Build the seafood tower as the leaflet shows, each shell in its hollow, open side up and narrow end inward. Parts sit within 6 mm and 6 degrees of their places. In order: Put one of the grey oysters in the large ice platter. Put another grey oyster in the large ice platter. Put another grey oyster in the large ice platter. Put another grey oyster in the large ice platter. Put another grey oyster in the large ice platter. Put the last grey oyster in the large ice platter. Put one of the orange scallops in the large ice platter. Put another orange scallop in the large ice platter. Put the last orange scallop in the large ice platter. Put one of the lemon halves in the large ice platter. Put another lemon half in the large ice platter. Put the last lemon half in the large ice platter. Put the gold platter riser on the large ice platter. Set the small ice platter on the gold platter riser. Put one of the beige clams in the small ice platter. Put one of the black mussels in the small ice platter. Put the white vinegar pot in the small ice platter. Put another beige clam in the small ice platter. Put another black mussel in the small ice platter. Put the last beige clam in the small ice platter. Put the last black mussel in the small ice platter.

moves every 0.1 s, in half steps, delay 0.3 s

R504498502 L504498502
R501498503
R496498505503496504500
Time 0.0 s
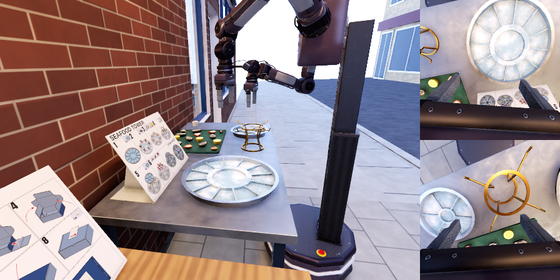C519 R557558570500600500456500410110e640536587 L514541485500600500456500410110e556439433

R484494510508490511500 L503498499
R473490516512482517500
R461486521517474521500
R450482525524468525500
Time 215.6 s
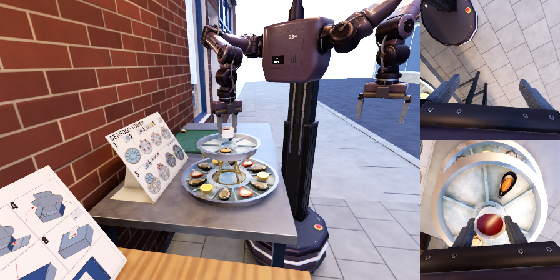C519 R514568460500600500594500534053e504471528 L646554438500600500570500429110e692433470

R500518504499500502510
R501510503
hold
hold
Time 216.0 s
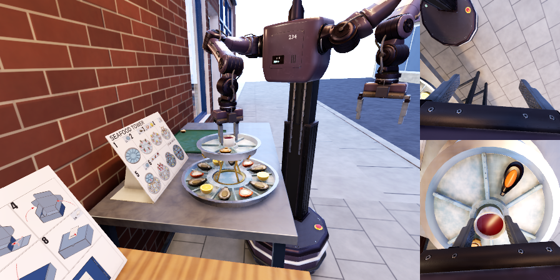C519 R514576459500600500594500534053e505475526 L646554439500600500570500429110e692433470

R500500504
hold
hold
hold
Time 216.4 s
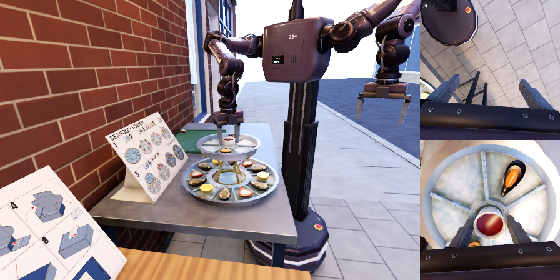C519 R515576459499600500594501534063e505475526 L646554438500600500570500429110e692433470

hold
hold
R498498504
R497498505
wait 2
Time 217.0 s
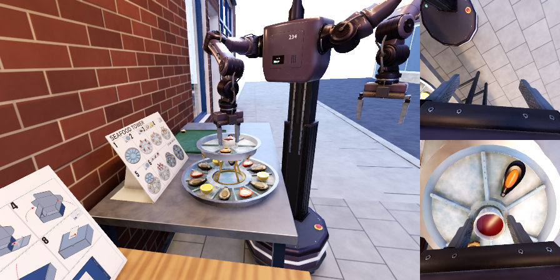C519 R514576459499600500594501534063e505475526 L646554439500600500570500429110e692433470

hold
R501488503
R500474504
R496458509501502498500
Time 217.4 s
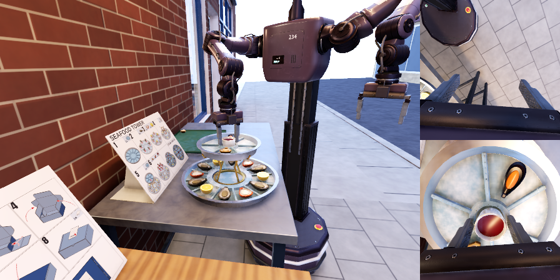C519 R514576459499600500594501534063e505475526 L646554439500600500570500429110e692433470

R489452519501508498500
R475466539500518500500
R462488557498528499500
R446504576498536499500
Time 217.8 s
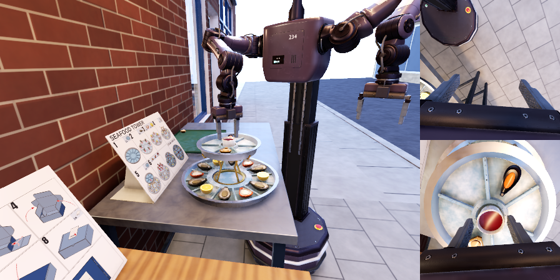C519 R513568461500600500595500532063e502471529 L646554438500600500570500429110e692433470

R435510591500544500500
R429512599500548500500
R430512602501550498500
R430514600501550498500e473506589
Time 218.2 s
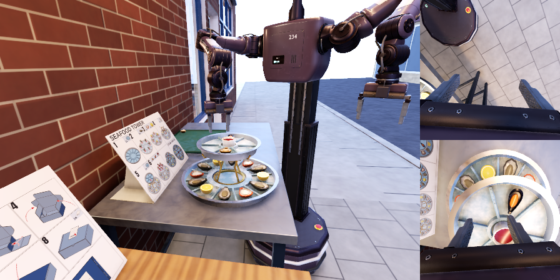C519 R502568476500600499600500505063e492472545 L646554439500600500570500429110e692433470

R430518600500548500500
R431528598502548501500
R431536598502548501500
R430538595500548500500
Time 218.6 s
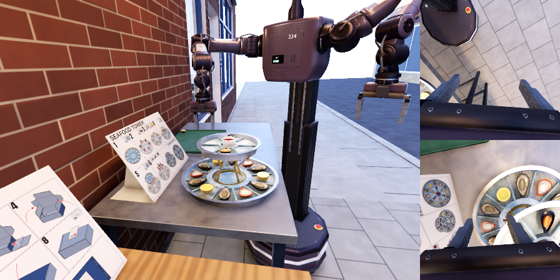C519 R486571498500600499594499467063e485474567 L646554439500600500570500429110e692433469

R432538596500548500500
R432538596500546500500e505512560
R433538594499546502500e506508552
R432538592499548502500
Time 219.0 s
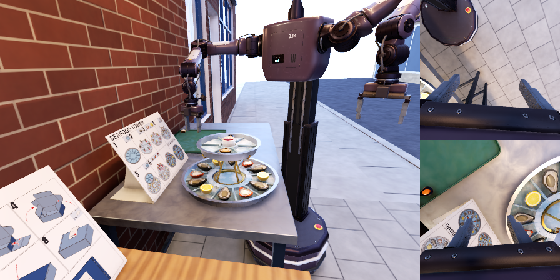C519 R470580519500600500576500435063e485479585 L646554439500600500570500429110e692433469

R433540594500548500500
R433540594500546500500
R433538594500546500500
R433538594500548500500
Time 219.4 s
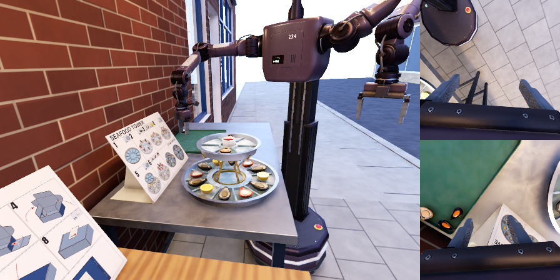C519 R453590543500600500543500410063e487482596 L646554439500600500570500429110e692433469

R436536593499546502500
R441532583499540502500e501518494
R449528571502536501500e499518479
R460522556502530501500e499524479
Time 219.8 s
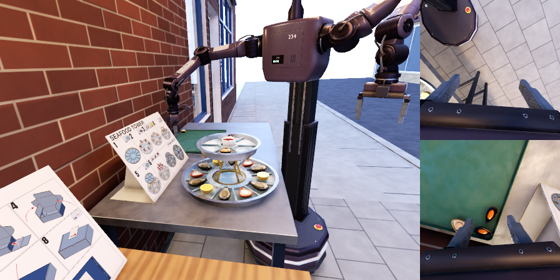C519 R439598561500600499513499401063e488487600 L646554439500600500570500429110e692433469

R470518545499524502500e497520483
R479510530499516502500
R490504517502508501500
R497502507
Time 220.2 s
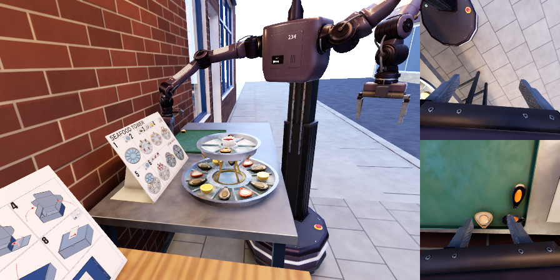C519 R429604574500600499489499401063e488491596 L646554439500600500570500429110e692433470

hold
R504498502
hold
R502498501
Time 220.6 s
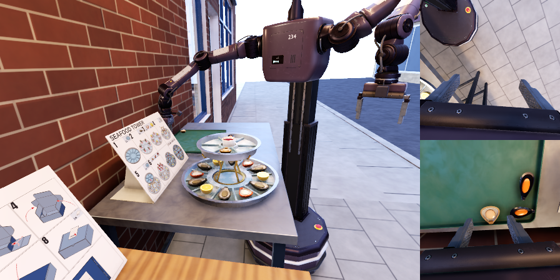C519 R428605577500600500485500401063e488492594 L646554439500600500570500429110e692433469

R503510499
R503524499
R504540500
R504550500
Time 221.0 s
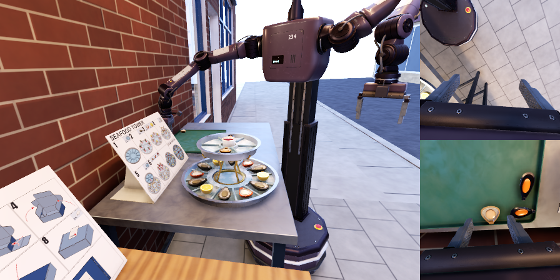C519 R428606577500600500486500401063e488493594 L646554439500600500570500429110e692433469

R503540499
R503524499
R504510502
hold
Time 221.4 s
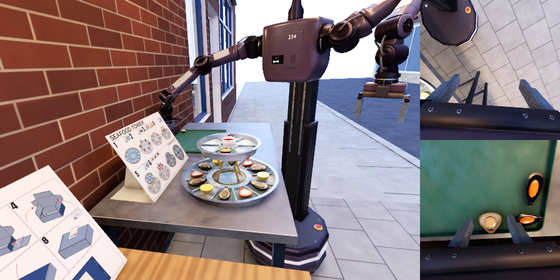C519 R428615576500600500486500401063e489500588 L646554439500600500570500429110e692433469

hold
R503498499497500501474
hold
hold
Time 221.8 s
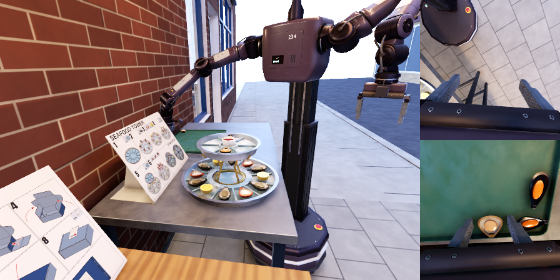C519 R428617577500600500486500401063e489502587 L646554439500600500570500429110e692433470

hold
hold
hold
R502496501
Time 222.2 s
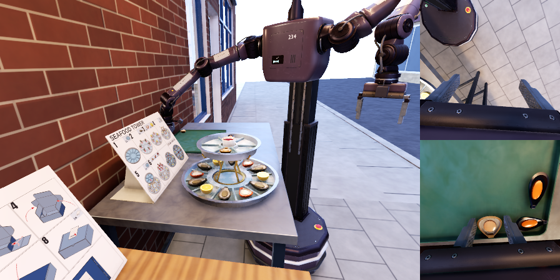C519 R428617576500600499486499401043e489502588 L646554439500600500570500429110e692433469

R502490501
R502480501
R504466502
R503454499
R504452502
